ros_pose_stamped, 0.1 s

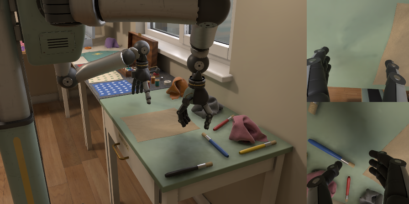R 496 -196 839, 0 0 -100, -59 80 0, 63, tips 0 -47 145, 23 34 147, 0 34 147, -23 34 147. L 443 197 818, 0 0 -100, 0 -100 0, 126, tips 0 76 145, 23 -74 147, 0 -74 147, -23 -74 147. Base. Camera -33 -996 1327, 38 84 -39, 91 -41 -1
right_pose: {position: {x: 0.4957, y: -0.1964, z: 0.8394}, orientation: {x: -0.313, y: 0.950, z: 0.001, w: 0.002}}
right_gripper: {position: 0.0634}
right_thumb: {thumb_x: 0.0000, thumb_y: -0.0470, thumb_z: 0.1452}
right_index: {index_x: 0.0230, index_y: 0.0341, index_z: 0.1465}
right_middle: {middle_x: 0.0000, middle_y: 0.0341, middle_z: 0.1465}
right_ring: {ring_x: -0.0230, ring_y: 0.0341, ring_z: 0.1465}
left_pose: {position: {x: 0.4427, y: 0.1970, z: 0.8184}, orientation: {x: -1.000, y: 0.000, z: 0.001, w: 0.000}}
left_gripper: {position: 0.1261}
left_thumb: {thumb_x: 0.0000, thumb_y: 0.0757, thumb_z: 0.1449}
left_index: {index_x: 0.0230, index_y: -0.0741, index_z: 0.1465}
left_middle: {middle_x: 0.0000, middle_y: -0.0741, middle_z: 0.1465}
left_ring: {ring_x: -0.0230, ring_y: -0.0741, ring_z: 0.1465}
base: {forward: 0.0000, left: 0.0000, turn_left: 0.000}

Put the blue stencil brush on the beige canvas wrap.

right_pose: {position: {x: 0.5026, y: -0.2062, z: 0.8385}, orientation: {x: -0.370, y: 0.929, z: 0.002, w: 0.001}}
right_gripper: {position: 0.0509}
right_thumb: {thumb_x: 0.0000, thumb_y: -0.0370, thumb_z: 0.1452}
right_index: {index_x: 0.0230, index_y: 0.0291, index_z: 0.1465}
right_middle: {middle_x: 0.0000, middle_y: 0.0291, middle_z: 0.1465}
right_ring: {ring_x: -0.0230, ring_y: 0.0291, ring_z: 0.1465}
left_pose: {position: {x: 0.4428, y: 0.1970, z: 0.8185}, orientation: {x: -1.000, y: 0.000, z: 0.000, w: 0.000}}
